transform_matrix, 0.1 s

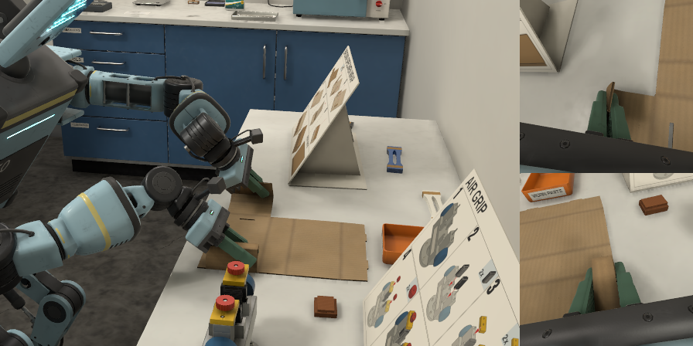R 740 -140 29, 81 11 -58, 18 -98 6, 24. L 683 130 40, 51 46 -72, 17 -88 -44, 3. Base. Camera 1056 -1152 640, -26 88 -39, 96 30 2
right matrix: 0.560 0.180 0.809 0.740 0.155 -0.982 0.110 -0.140 0.814 0.064 -0.578 0.029; gripper: 0.024
left matrix: 0.842 0.166 0.513 0.683 -0.108 -0.881 0.461 0.130 0.528 -0.444 -0.724 0.040; gripper: 0.003
base: 0.000 0.000 0.000

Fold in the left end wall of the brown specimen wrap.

right matrix: 0.559 0.184 0.809 0.741 0.162 -0.981 0.111 -0.140 0.813 0.069 -0.578 0.021; gripper: 0.015
left matrix: 0.853 0.155 0.498 0.686 -0.160 -0.831 0.533 0.111 0.496 -0.535 -0.684 0.038; gripper: 0.000
base: 0.000 0.000 -0.001
